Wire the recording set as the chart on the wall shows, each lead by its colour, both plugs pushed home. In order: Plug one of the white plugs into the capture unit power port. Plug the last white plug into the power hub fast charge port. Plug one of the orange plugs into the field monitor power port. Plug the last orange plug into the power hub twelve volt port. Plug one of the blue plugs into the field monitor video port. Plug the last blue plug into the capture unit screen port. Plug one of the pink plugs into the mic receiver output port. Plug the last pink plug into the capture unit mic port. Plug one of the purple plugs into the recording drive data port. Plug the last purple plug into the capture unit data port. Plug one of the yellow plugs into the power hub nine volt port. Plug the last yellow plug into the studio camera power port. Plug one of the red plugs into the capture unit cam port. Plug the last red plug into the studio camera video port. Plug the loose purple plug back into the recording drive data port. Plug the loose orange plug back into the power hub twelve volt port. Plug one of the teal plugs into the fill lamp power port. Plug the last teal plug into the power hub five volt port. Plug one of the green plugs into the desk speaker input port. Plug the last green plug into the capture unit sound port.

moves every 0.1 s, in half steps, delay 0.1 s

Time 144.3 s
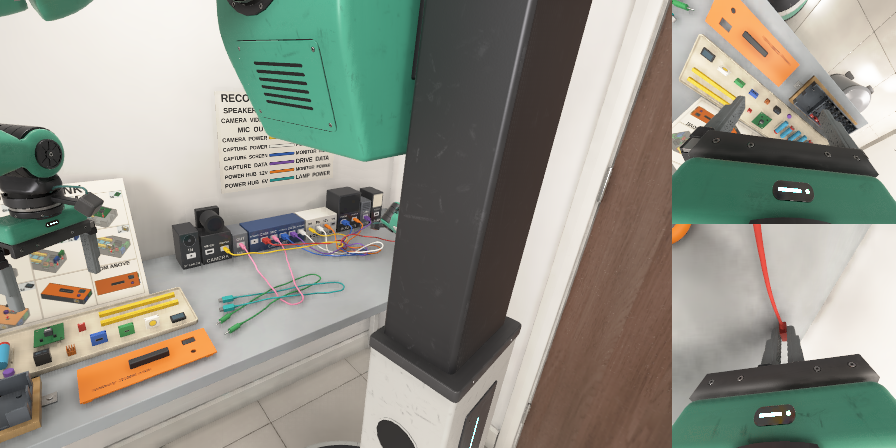C522 R575632540546561565494429570010e567570417 L397587378500600500463500407110e389510288

hold
R503500500
R502498499
R494488490
R487480479494500500500e503496482
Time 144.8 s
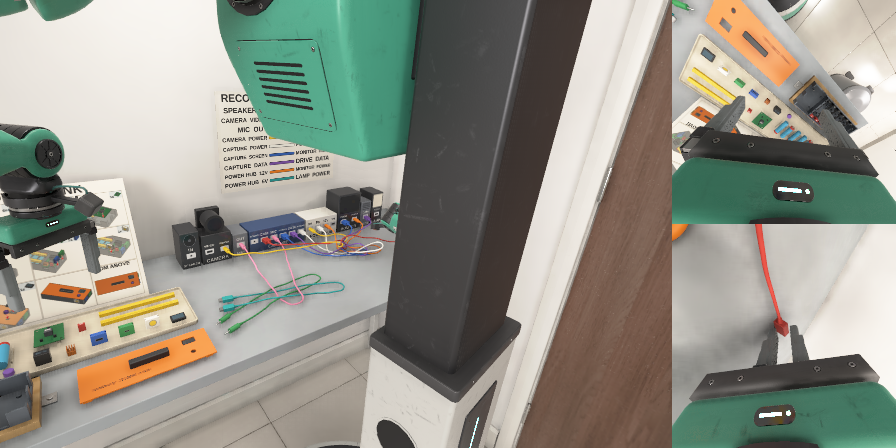C522 R575632540546561565494429570019e567570417 L397587378500600500463500407110e389510288

R489482481483500499500
R494486490473500499500
R497488497467500499500
R500488500465500499515
R504486505465500499500
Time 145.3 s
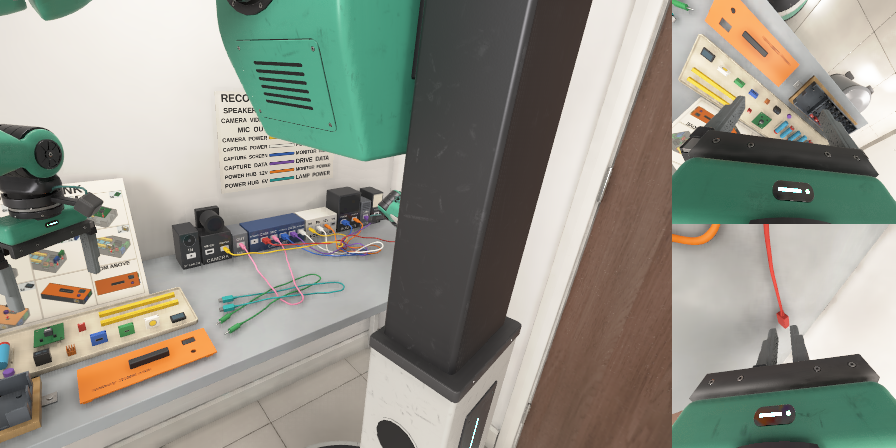C522 R572627536547571553493443582019e567570418 L397587378500600500463500407110e389510288

R506488508467500499500
R508488509467500499500
R508490509466500497500e501500562
R509490511466502497500e500498565
R510490512467502499500
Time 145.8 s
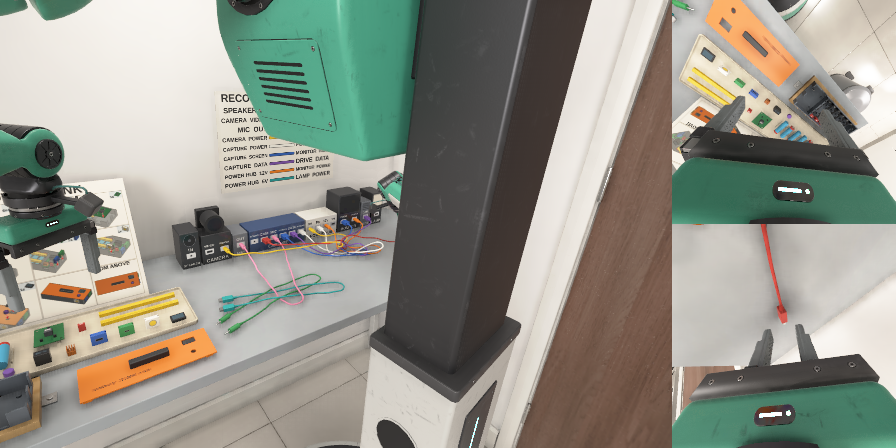C522 R573624538548583528492472596034e567571432 L397587378500600500463500407110e389510288

R509490511466500500500
R508490509467500499500
R505492506482500500500
hold
hold
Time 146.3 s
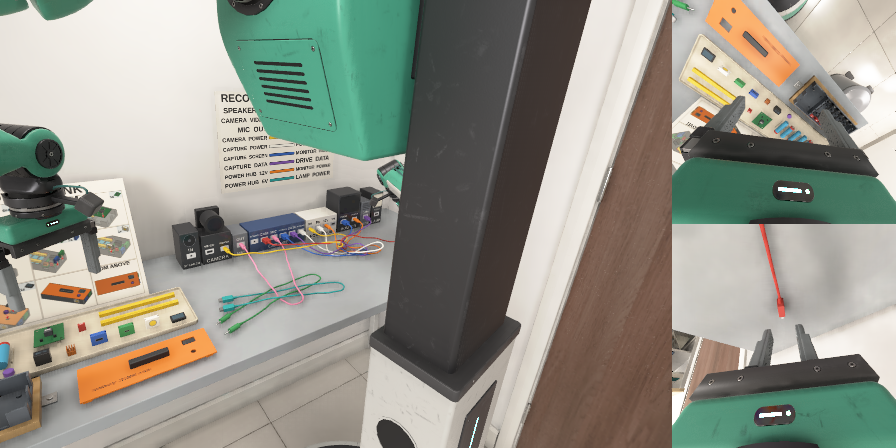C522 R575622541549587505492499600034e566570447 L397587378500600500463500407110e389510288

R502500499500502500500
R502500499
R497500500501500502478
R480504496509496511500
R462508490515494521500
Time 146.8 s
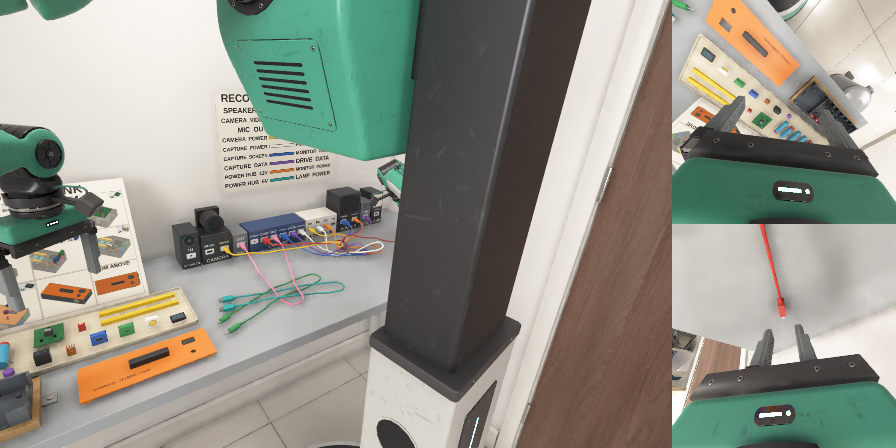C522 R575622541549587504492499600021e566570447 L397587378500600500463500407110e389510288

R454508489519494526500
R451508489521494527500
R453510491522494529500
R453512491522494529500e497502450
R453512491521494527500
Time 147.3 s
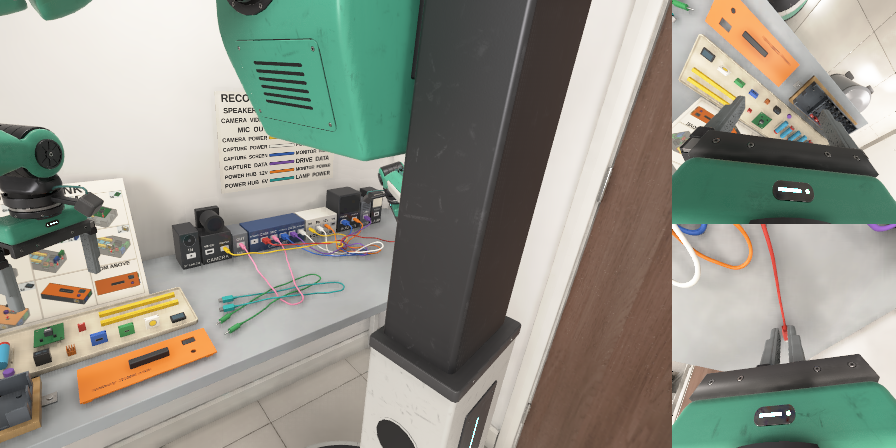C522 R562624538527594522489480597012e563571434 L397587378500600500463500407110e389510288

R454514492521496527500
R467526502519496526500
R482538510515496521500
R495538515510496512500
R500530513
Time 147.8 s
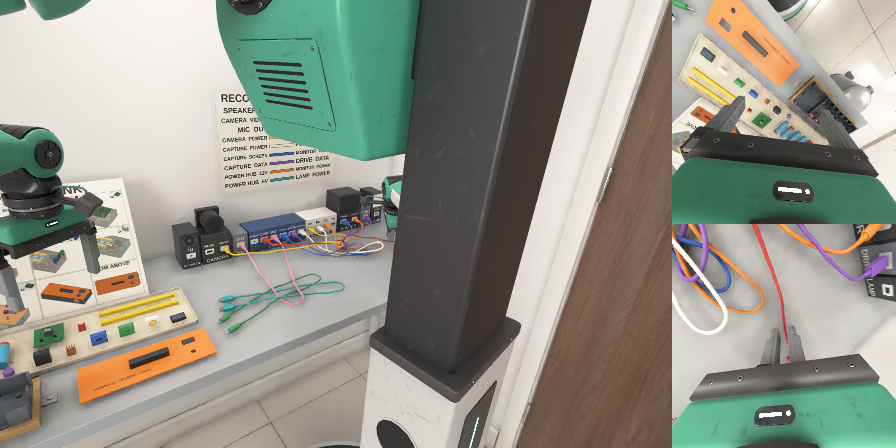C522 R552631538503592540492461592012e562571424 L396587378500600500463500407110e389510288

R501516507
R501504502
R503500500500500500488
hold
hold
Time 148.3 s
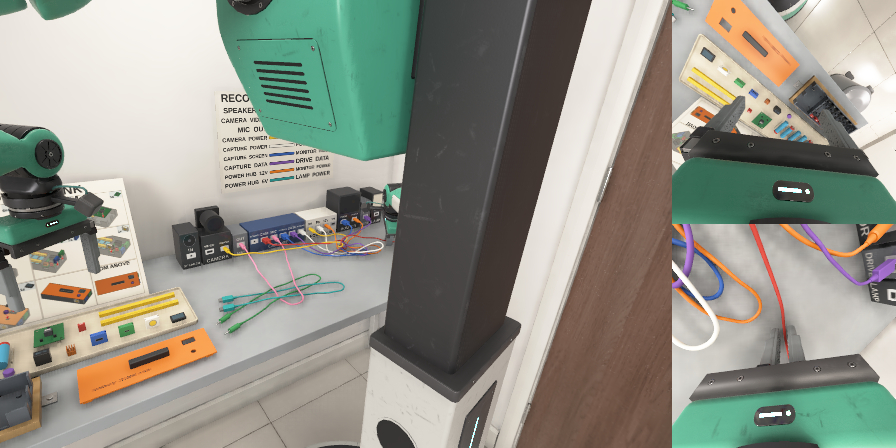C522 R552635540501591541492459591010e562571425 L396587378500600500463500407110e389510288

hold
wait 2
R502500499497500500500
R500498497483502499500
R502498496469502498500
R502498496462500498500e503498566
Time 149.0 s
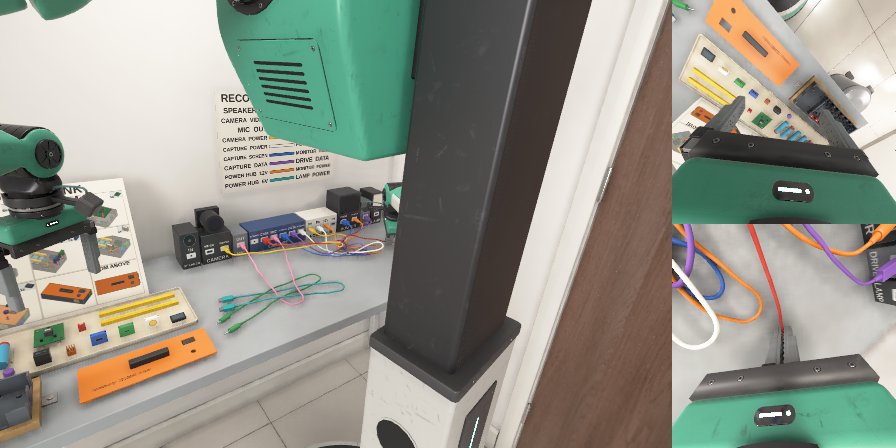C522 R551635540502593536492464593003e562572428 L397587378500600500463500407110e389510288

R502498496459500498500
R502498493459502498500
R502498493461502497500
R502498493462502498500
R500496494462502498500
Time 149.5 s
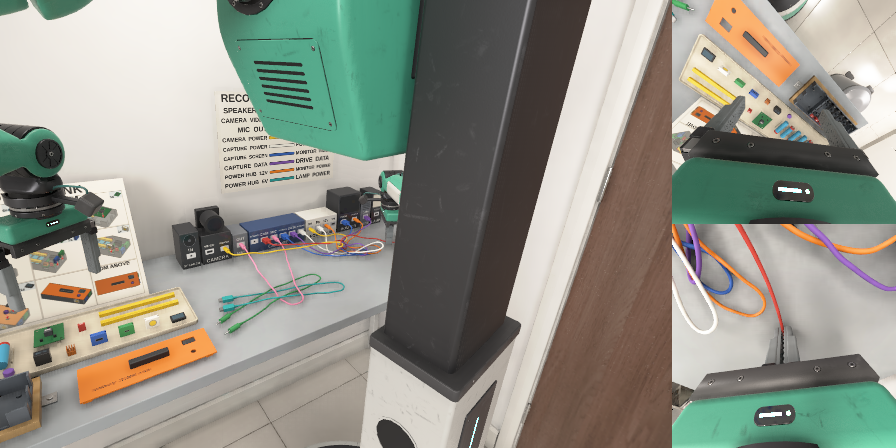C522 R552635538505600500493500600003e561570446 L397587378500600500463500407110e389510288

R500496494461502497500
R502498496461500497500
R503498495460500500500
R502496493460502500500
R500498494462502498500
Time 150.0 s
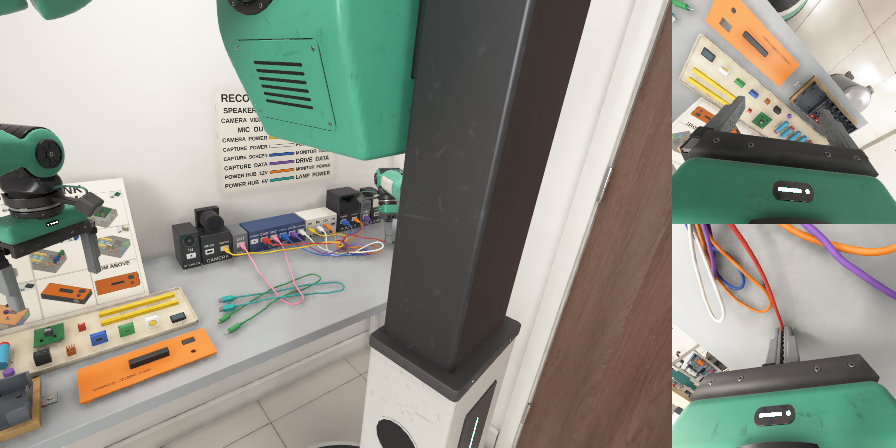C522 R552634537507593463494537593003e557565466 L397587378500600500463500407110e389509288

R500498494465502499500
R502496496479500500500
R502496499494500500515
R500498497500500500510
hold
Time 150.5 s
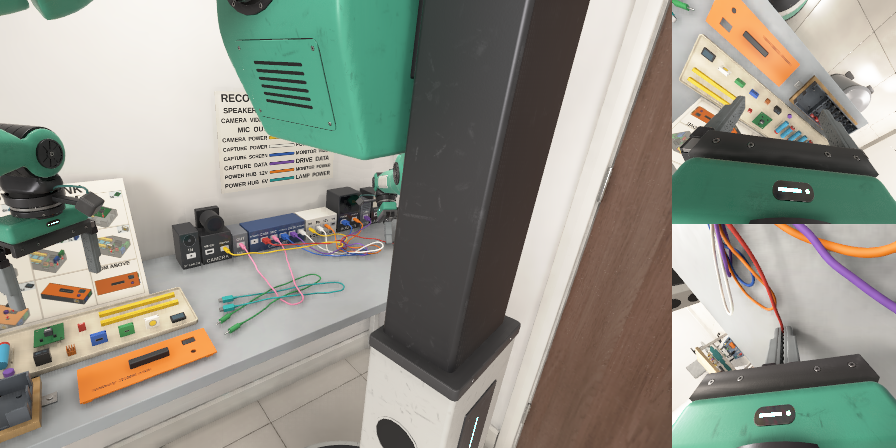C522 R552634536507581441496559581009e555558480 L397587378500600500463500407110e389509288

hold
R501496504502500499500
R501480507507498496500
R501464510512498492500
R508458506520496486500
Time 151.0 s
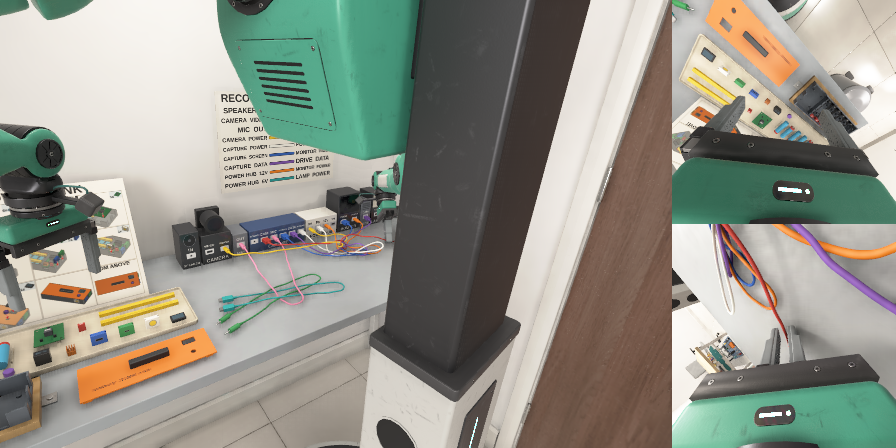C522 R551632537509582443496557582013e555559479 L397587378500600500463500407110e389509288

R520460502527494482522
R534472497530492480500
R544486496530492480500
R551494498530492480500
R551494498530494480500
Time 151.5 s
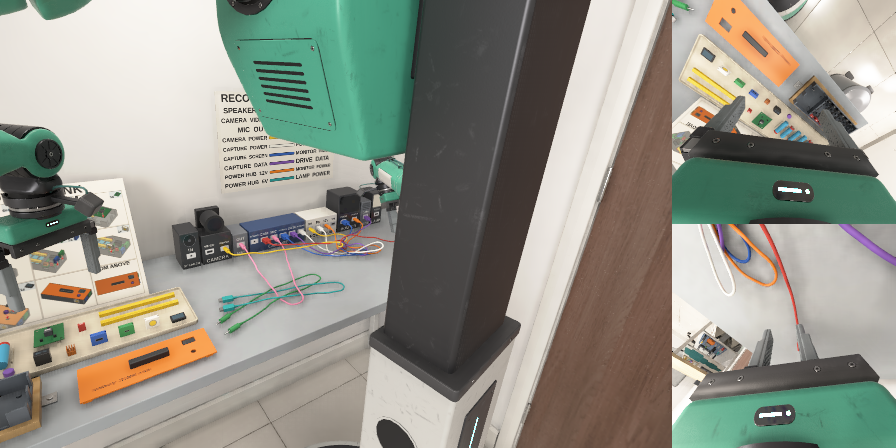C522 R558624538525590466498536593035e561565465 L397587378500600500463500407110e389509288

R550494497532494478500
R550494497532492478500e545508448
R548494498530492480500
R546494498528494481500
R527496498517496489500
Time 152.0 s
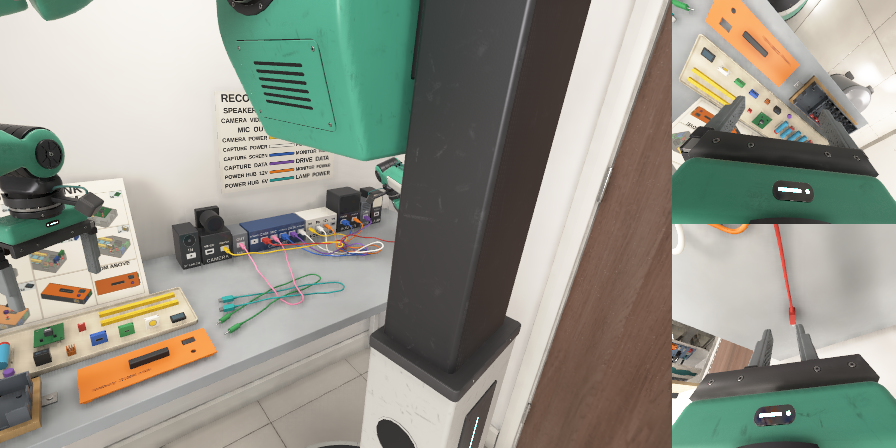C522 R571622537545589495496507600035e572568450 L397587378500600500463500407110e389510288

R510498499
hold
hold
R501526510499500511492
R500550521501500523500
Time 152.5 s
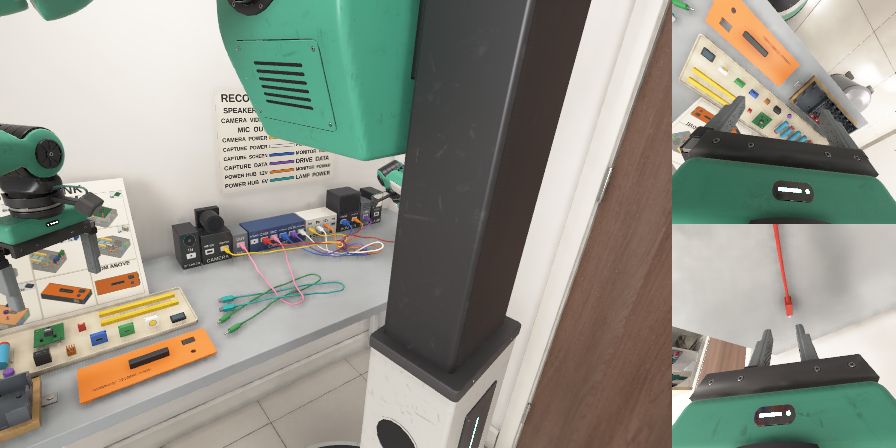C522 R575622537549587502495500600035e575568447 L396587378500600500463500407110e389510288

R500552516501500520500
R501542504499500511500
R500526500
hold
R502498499501500502500
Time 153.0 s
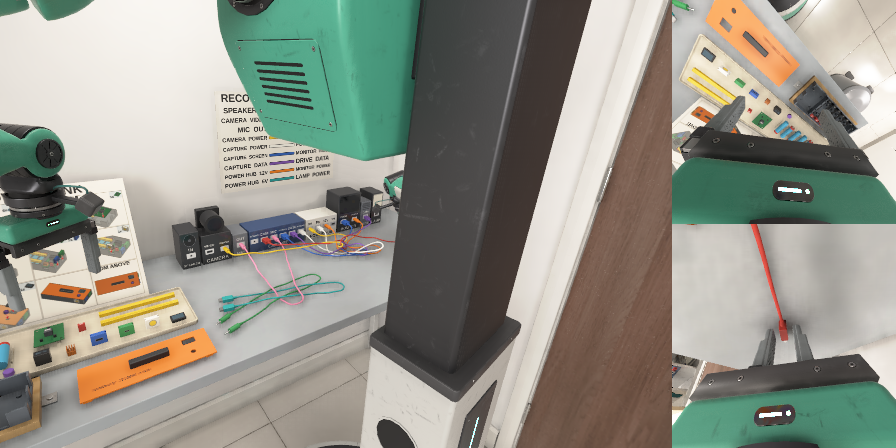C522 R574634541537593502495500600027e573568449 L397587378500600500463500407110e389510288

R502498499501500502474
hold
hold
hold
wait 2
R500480500500496500500
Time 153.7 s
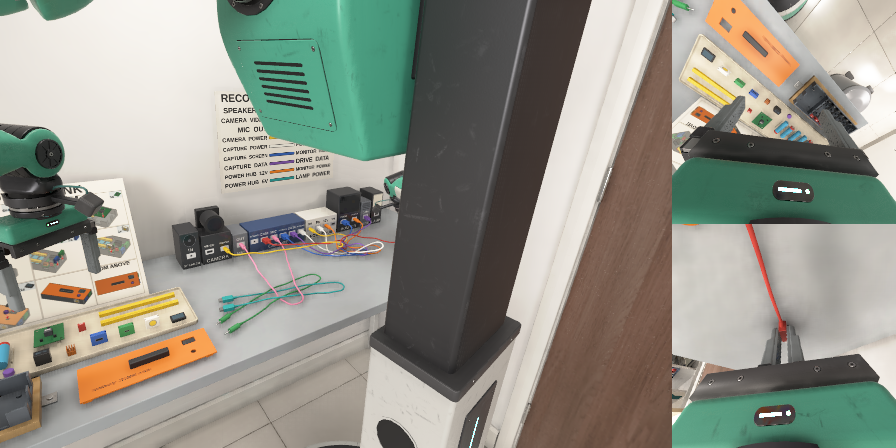C522 R574634541537593502495500600010e573568449 L397587378500600500463500407110e389510288

R500460500500488500500
R498454501500478500500e531494490
R494458500500468500500e538492489
R490462501500464500500
R486464502498464501500
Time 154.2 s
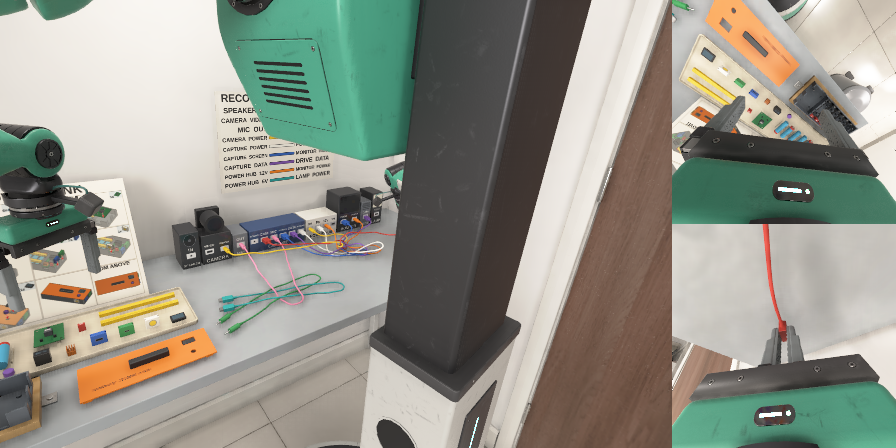C522 R573625541536593508479499598010e579567446 L397587378500600500463500407110e389510288

R479466503498464501500
R474468501500464500500
R470472499500462500500
R469472500500462500500
R466476500498462501500
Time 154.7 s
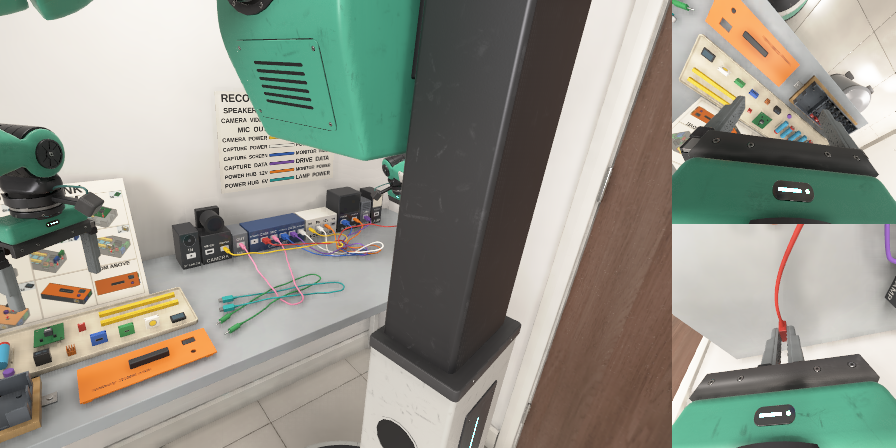C522 R567616541531593520446500584010e587565444 L397587378500600500463500407110e389510288

R463480500498462501500e528488505
R462482498500464500500e526488506
R462480498501464502500
R461482497500462503500
R462484496498462501500
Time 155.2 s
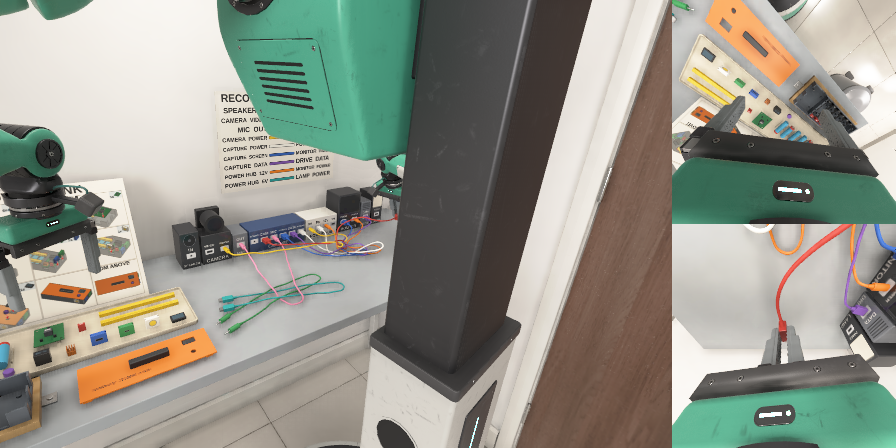C522 R556610541522593530420500560010e593562445 L397587378500600500463500407110e389510288

R461486497500462500500
R461486497500464500500
R458488494500464500500
R458490491498462501500
R459492493500462503500
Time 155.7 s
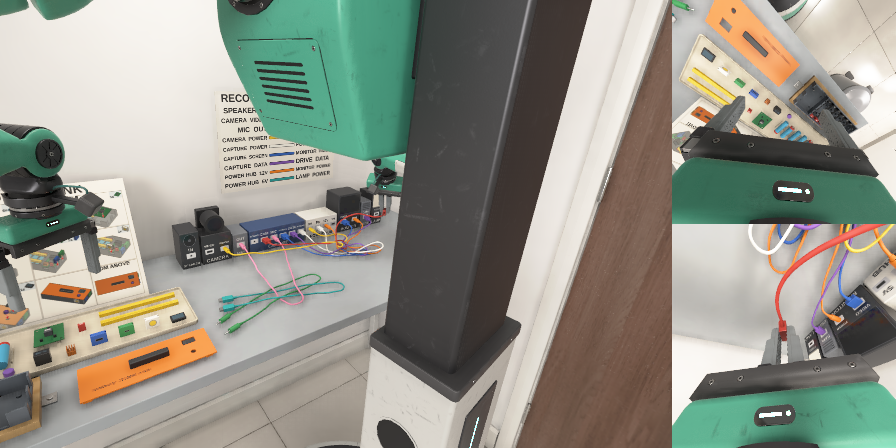C522 R545606540511593535404500528010e598559448 L397587378500600500463500407110e389510288

R458494491500462503500e520484520
R458494491500462500500
R460496490500462500500
R458498488500464500500
R458498488498464501500
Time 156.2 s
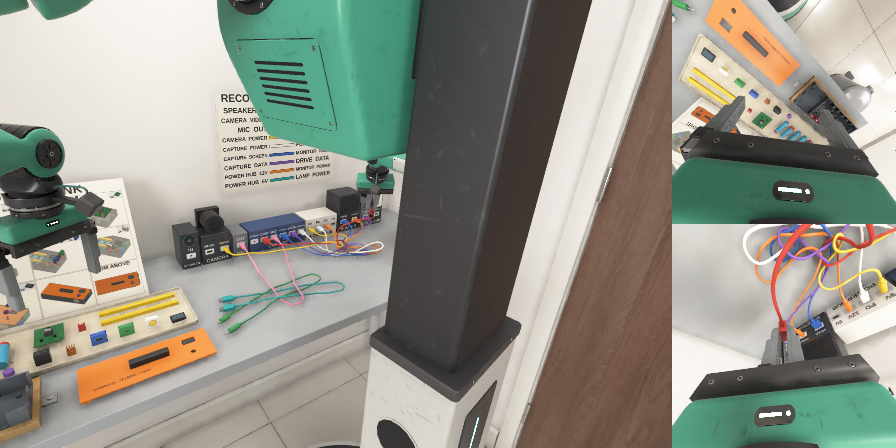C522 R533605537497593537400500491010e603555453 L397587378500600500463500407110e389510288

R460496487500464503500
R462498483500464503500
R462498483500462500500
R460498481500462500500
R463500479498462501500
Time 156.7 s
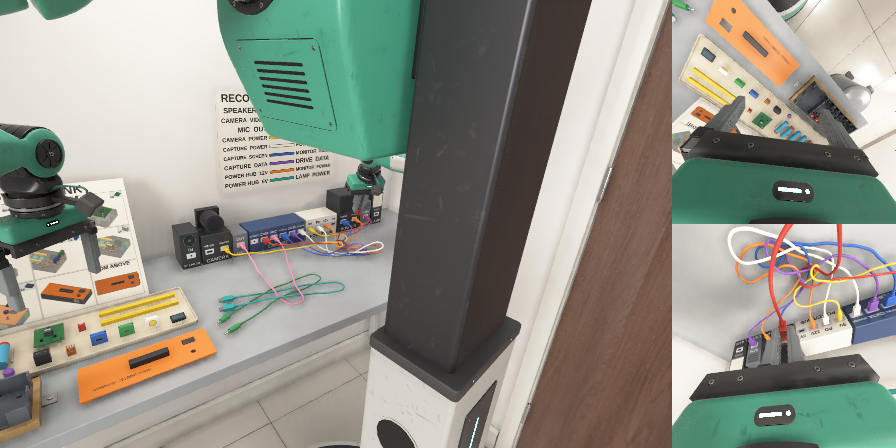C522 R521605533484593533410500457010e605552459 L397587378500600500463500407110e389510288

R464500476498462501500
R465500477500464500500
R465502475501464502500
R467502473498462501500
R467502470498462501500
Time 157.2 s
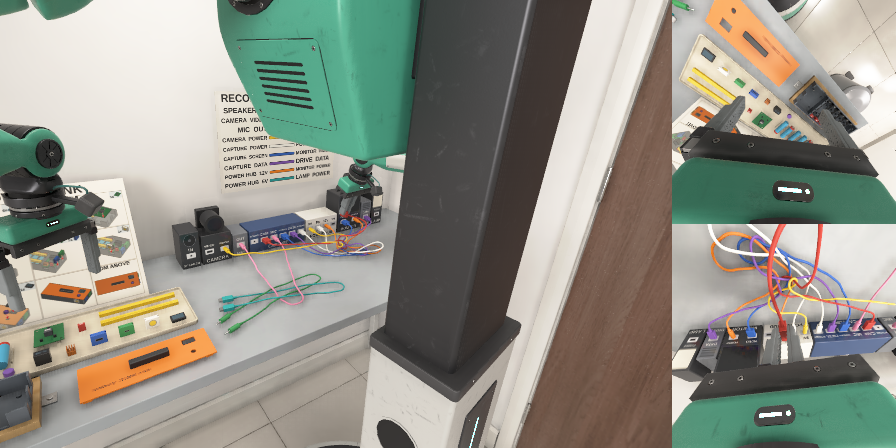C522 R511605527474593526430500428010e606549466 L397587378500600500463500407110e389510288

R467502470500462500500
R470502471502464499500
R477506473506466495500
R484508475511468491500
R488510474514470488500
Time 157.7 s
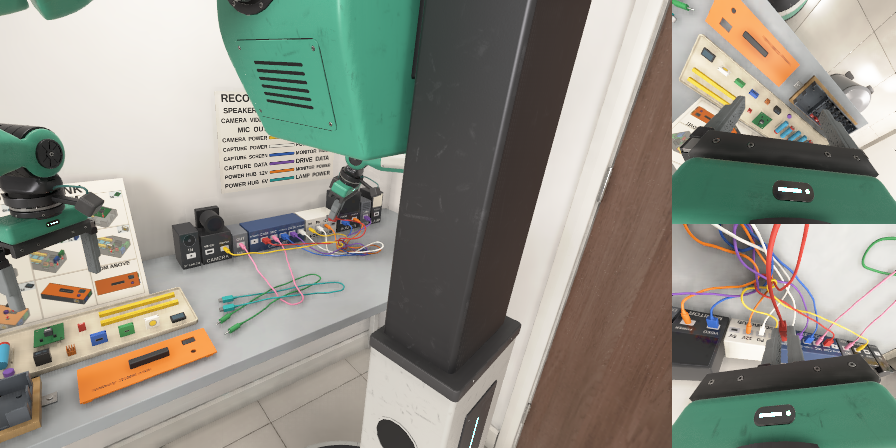C522 R502607519468593517460503409010e605546472 L397587378500600500463500407110e389510288

R488510474517468489500
R489510475518468490500
R489510475516470491500
R488510474518470493500
R488510474519470494500
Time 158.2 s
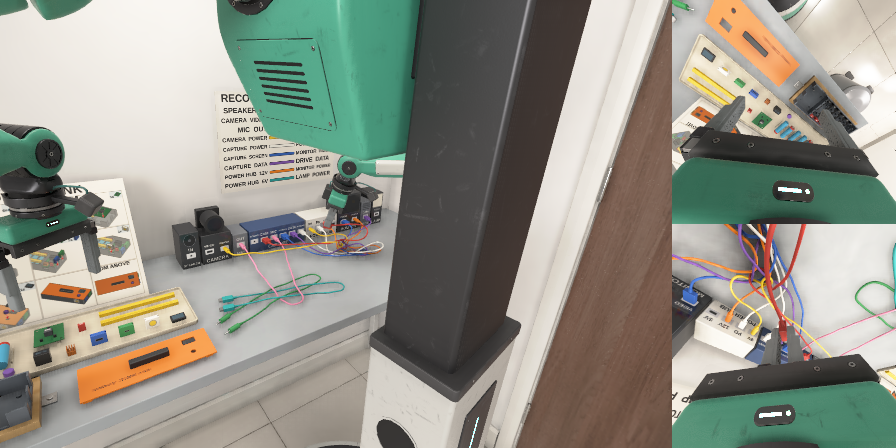C522 R499610512472593523489520403010e603546475 L397587378500600500463500407110e389510288

R489512475519470494500
R489512475520470496500
R491510474520468499500
R491510474520470499500
R489510475520470499500
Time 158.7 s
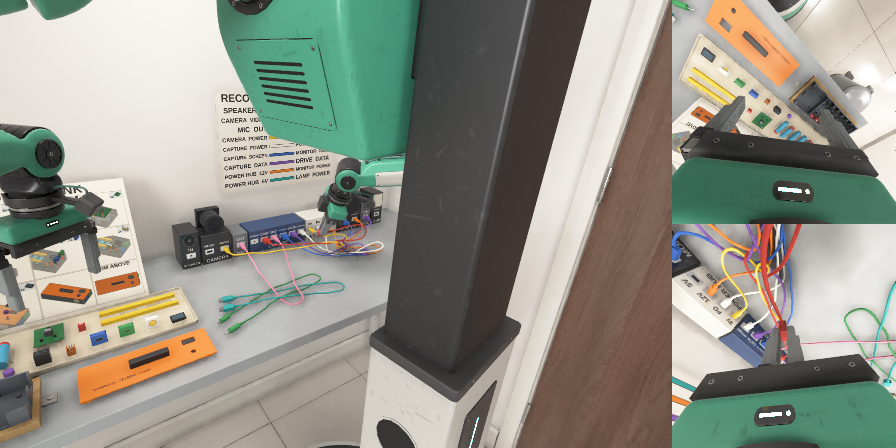C522 R495613505468590531519538410010e603546474 L397587378500600500463500407110e389510288

R491512474520470502500
R492514475518470503500
R493514477520470504500
R493516480520468504500
R494520481519468507500
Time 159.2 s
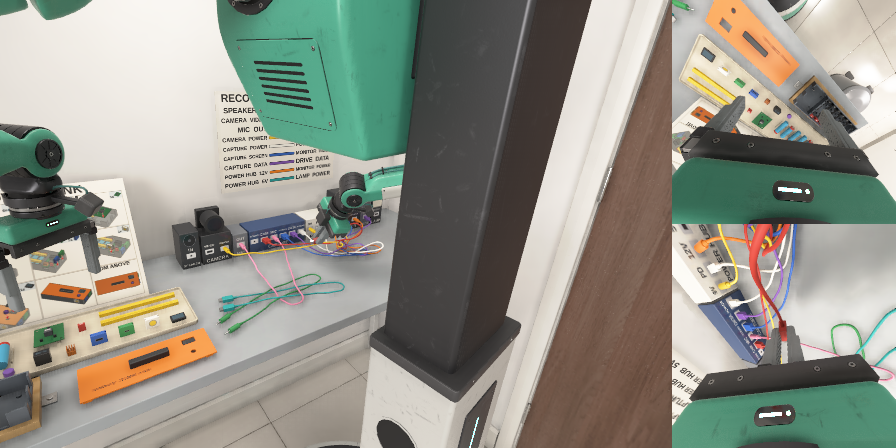C522 R492617499457582537542554427010e605545473 L397587378500600500463500407110e389510288

R497524484518470509500
R498524486518470509500
R499524490519470510500
R502526493518470511500
R503528495516470513500
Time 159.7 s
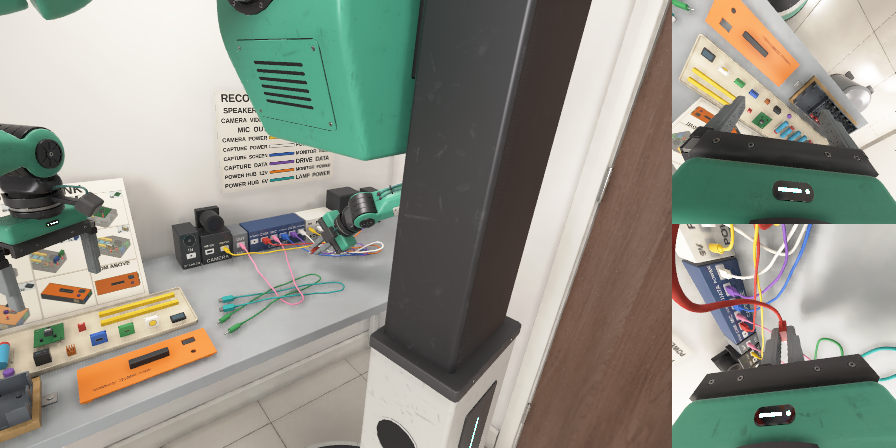C522 R491624495441572536555569453010e608545471 L397587378500600500463500407110e389510288

R503528497513470512500
R504528499509482508500
R504528499503494503500
R503516497
R500504500
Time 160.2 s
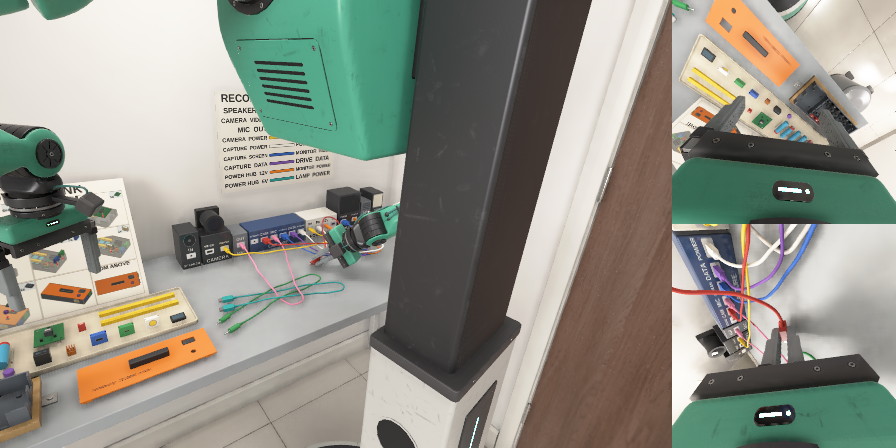C522 R491632494428563530557578472010e608547466 L397587378500600500463500407110e389510288

hold
hold
hold
R503498500500500500515
R503498500500500500506
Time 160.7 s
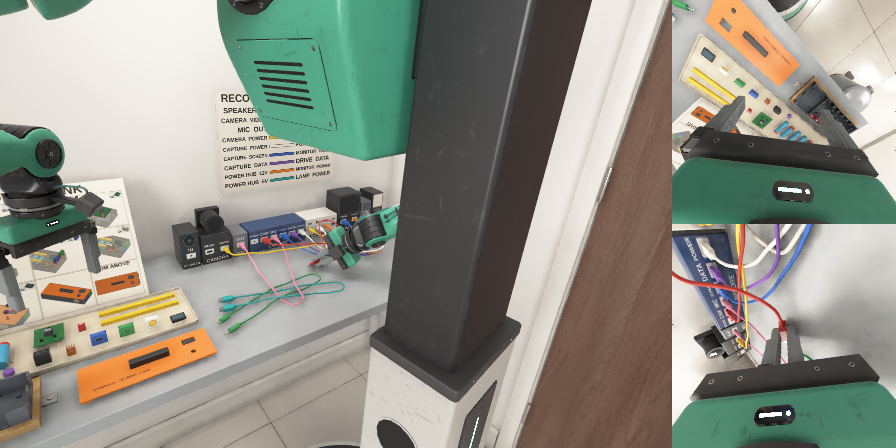C522 R491633495428563530557577472010e608547466 L397587378500600500463500407110e389510288

R502498499
hold
R504498499
R513488494
R521478490497500497500
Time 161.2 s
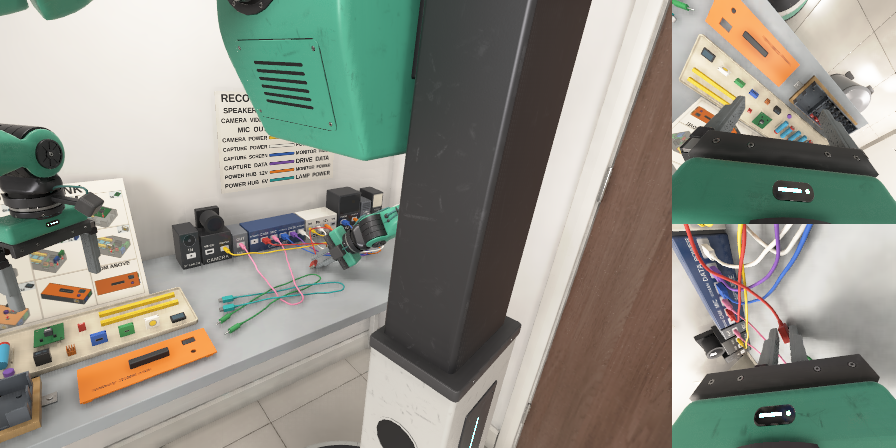C522 R492632494428563530557577472016e608547466 L397587378500600500463500407110e389510288

R518480493487500490500
R510486497476502484500
R507488499470502481500
R506488498469502479518
R504486499469502479500
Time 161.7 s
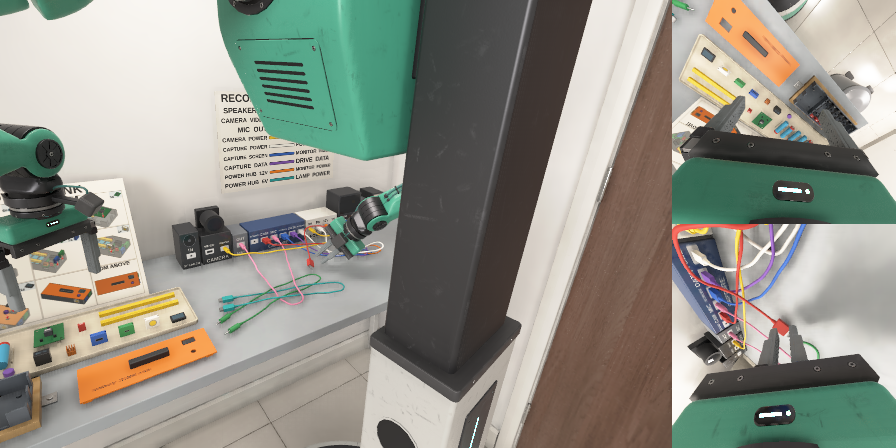C522 R495628493438576518565563458016e608536483 L397587378500600500463500407110e389510288

R502484499469500482500
R500486500469500482500
R498486501468502480500
R495486504467502483500
R493488504467502483500
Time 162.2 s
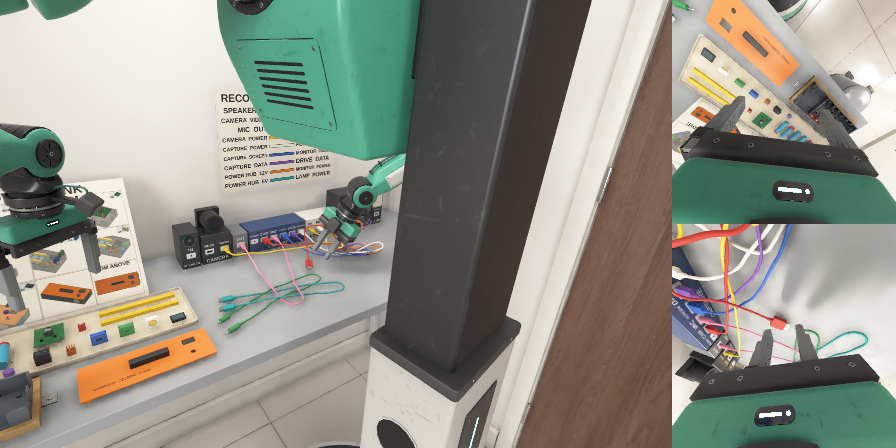C522 R495624493453588495573536442034e597523503 L397587378500600500463500407110e389510288

R493488501467502483500
R493486501467502486500
R493490501466502487500
R491492502468500488500
R496494501481500493500
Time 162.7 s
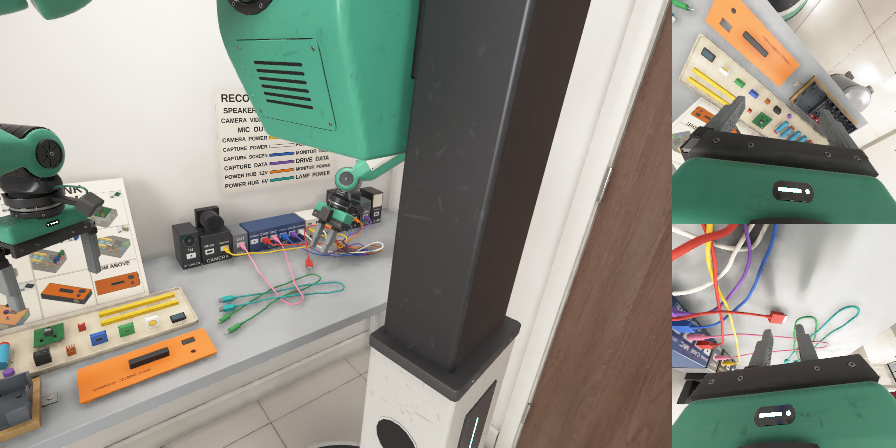C522 R493622494465588468575506434034e588518511 L397587378500600500463500407110e389509288

hold
hold
hold
hold
R496502498504484499500
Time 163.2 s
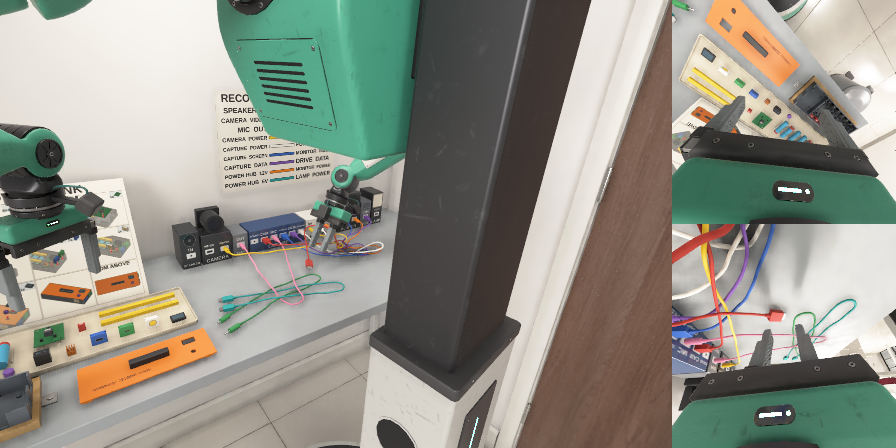C522 R492622494467587463575501434034e586519512 L397587378500600500463500407110e389509288

R493502498508468501500
R493502498511464501500
R493502498513464502500
R495502497511464504500
R496502498511464504500
